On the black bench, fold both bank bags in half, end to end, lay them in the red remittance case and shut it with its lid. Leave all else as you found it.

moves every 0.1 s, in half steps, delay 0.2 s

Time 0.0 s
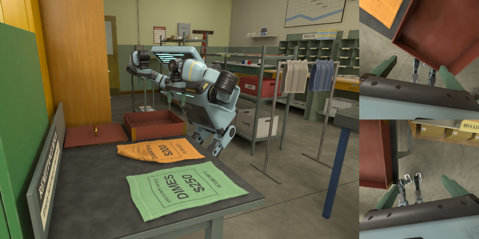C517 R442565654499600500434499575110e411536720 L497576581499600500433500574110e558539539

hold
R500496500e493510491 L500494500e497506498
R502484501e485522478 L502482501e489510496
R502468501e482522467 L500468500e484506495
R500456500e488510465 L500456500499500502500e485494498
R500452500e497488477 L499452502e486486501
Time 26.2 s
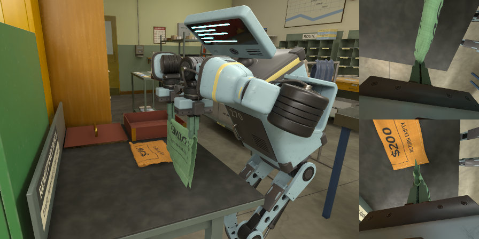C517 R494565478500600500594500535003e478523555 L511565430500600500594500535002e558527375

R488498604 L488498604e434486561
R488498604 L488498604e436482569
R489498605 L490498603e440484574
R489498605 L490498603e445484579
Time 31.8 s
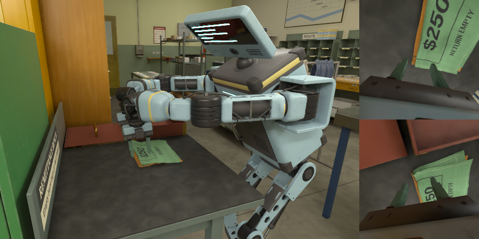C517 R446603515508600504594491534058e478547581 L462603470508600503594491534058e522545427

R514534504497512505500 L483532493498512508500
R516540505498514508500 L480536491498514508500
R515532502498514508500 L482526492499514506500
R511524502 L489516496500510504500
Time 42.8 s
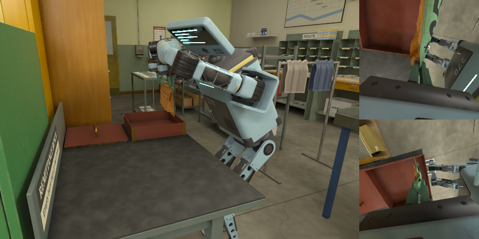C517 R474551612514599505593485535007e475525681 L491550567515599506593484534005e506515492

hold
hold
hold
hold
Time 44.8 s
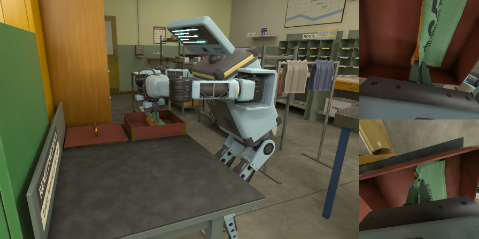C517 R450602602510599504593489535007e467545673 L467602558511599504593489535005e502543491

R463522488 L464524486498500503500
R478512494 L477512491
R492504498
hold
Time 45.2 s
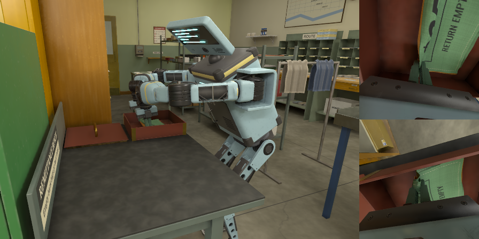C517 R441608599509600503593490535007e465547668 L458608554509600503593491535005e501546493

hold
R500496500499500502533 L503496499500500500535
R500492500 L503492499
R502488501 L502490501
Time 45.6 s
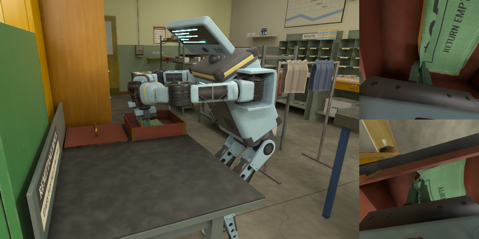C517 R441608598509600503593491535007e465547669 L458608554508600503593491535005e501546493

R504486500 L502486501
R503466499 L502466501
R501442498 L500440500e500462496
R498416496e498462496 L501414498e500448496
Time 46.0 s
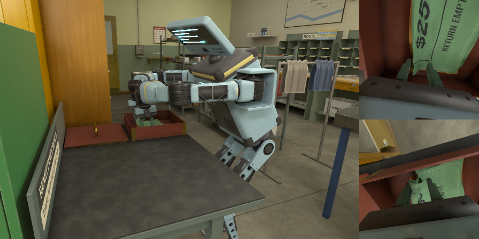C517 R441605599508600503593492535040e465546669 L458605554509600503593491535040e501544493

R489406491499500502506e495456493 L505400496e506442494
R466420471498500508500e487464471 L515398486501500503500
R444450449497498512500e476478446 L526408476
R424480432494498518500e473486435 L532428465499500502500
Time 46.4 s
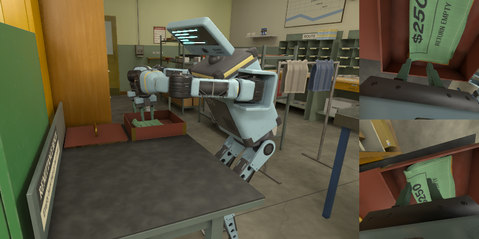C517 R440587597506600502593494535046e464538667 L459586554508600503593492535040e503532490

R416504425493500519500 L536448463498500503500
R413518426492500521500 L539456465498498503500
R414520424492498521500 L539458465498500503500
R414520424492498521500 L539458465498500503500
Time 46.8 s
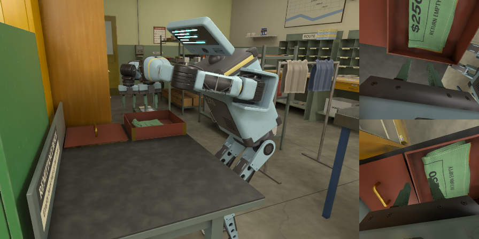C517 R423584582494600498593506536046e458537652 L467572546505600502593495535040e507524480

R413520423494498522500 L538458462498500503500
R412520425494498522500 L538460462499500502500
R415520427492498521500 L537462464499500502500
R427518439493500519500 L531466472498500503500
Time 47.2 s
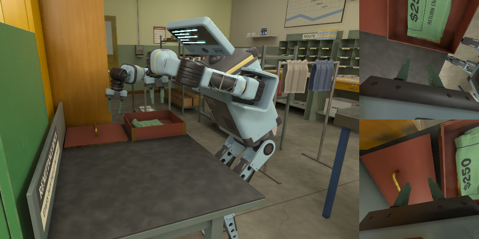C517 R407587568481598493591520536046e456539639 L474563540502600501594498535040e512520473

R444514453495500516500 L525472477
R469508475 L514484487
hold
R497502501499500502500 L501502503500500500500
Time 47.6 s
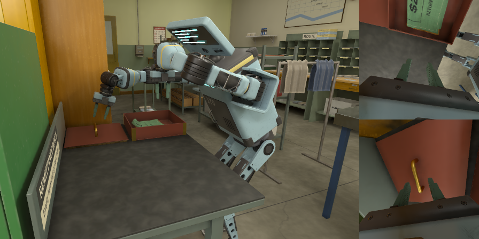C517 R391590554469594488587533536046e455541621 L481556533500600500594500535040e517517466

R500502500
R499504497 L500500500
R495522493
R493542489499500502500
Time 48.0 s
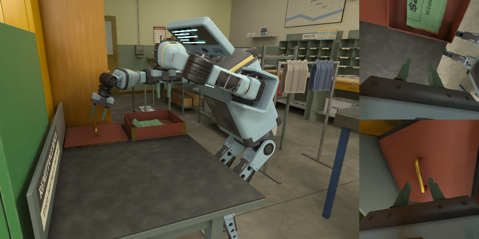C517 R390590553468594488587534535046e455542621 L482556533500600500594500535040e517517466

R489554487
R484556488
R484550491
R487540495
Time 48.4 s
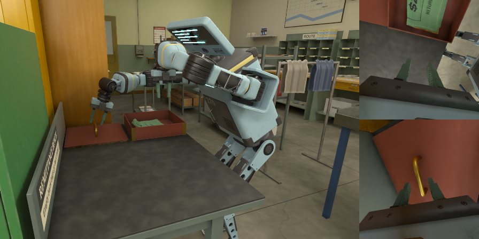C517 R388599551467594488587535535046e456547616 L482556533500600500594500535040e517517466

R492522498
hold
hold
R500498500500500500460
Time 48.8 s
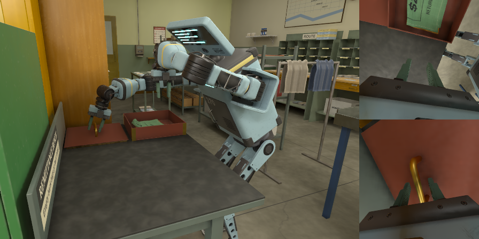C517 R386606550467594487587535535046e457550612 L482556533500600500594500535040e517517466

R499500502500500500460
R500500500500500500460
R500500500500500500473
hold
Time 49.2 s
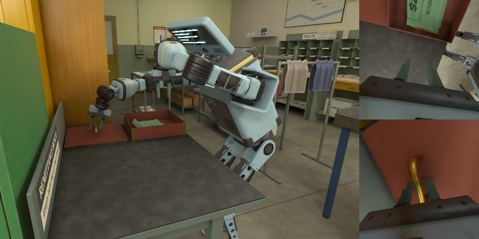C517 R386606550467594487587535535020e457550613 L482556533500600500594500535040e517517466

hold
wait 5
R499498497
hold
hold
